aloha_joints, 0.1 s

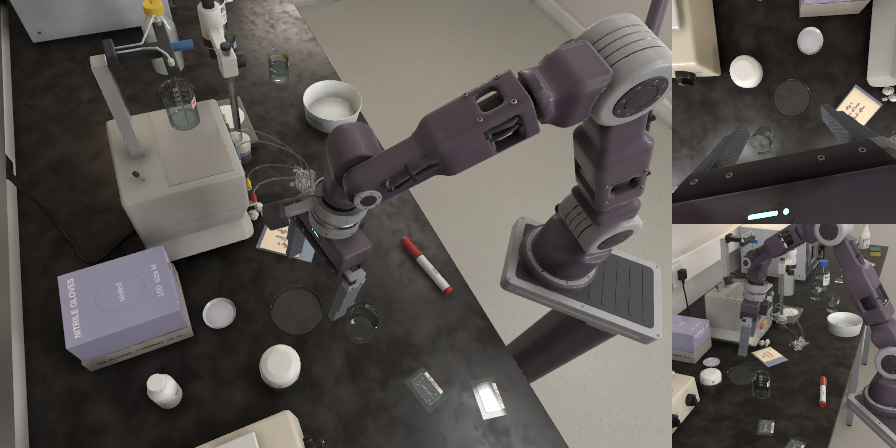R joints -39 27 -3 97 6 48 157, 469 233 138, 8 13 -99, 83 -56 -1, 110. Camera 370 513 738, 15 -53 -83, -92 -38 8
[-0.679, 0.474, -0.045, 1.691, 0.108, 0.841, 2.739, 1.00]

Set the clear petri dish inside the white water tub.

[-0.681, 0.574, -0.068, 1.754, 0.147, 0.632, 2.751, 1.00]
